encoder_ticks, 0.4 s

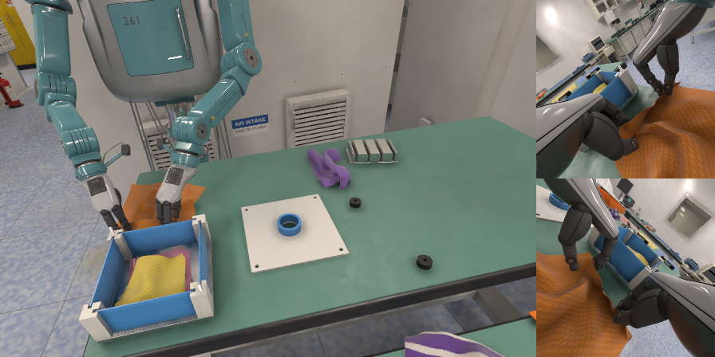R joints 25 14 -37 71 16 -43 19, 520 -117 21, 3 8 -100, 97 25 5, 0, tips 16 39 126, 23 49 125, 4 49 126. L joints 34 4 -49 57 21 -37 23, 520 -1 21, -1 -17 -98, -93 36 -5, 16, tips 15 -31 124, 21 -63 125, 4 -62 125. Torso joints 436. Base. Camera 1102 175 503, -81 10 -57, 18 98 -8
2334,2202,1627,2854,2225,1557,2267,0,16,39,126,23,49,125,4,49,126,2440,2089,1487,2693,2286,1626,2309,16,15,-31,124,21,-63,125,4,-62,125,436,0,0,2048

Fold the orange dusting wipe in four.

2334,2202,1627,2853,2224,1557,2267,0,17,63,117,20,36,120,5,41,122,2420,2092,1503,2721,2216,1607,2361,16,15,-32,124,21,-62,125,4,-62,125,436,0,0,2048
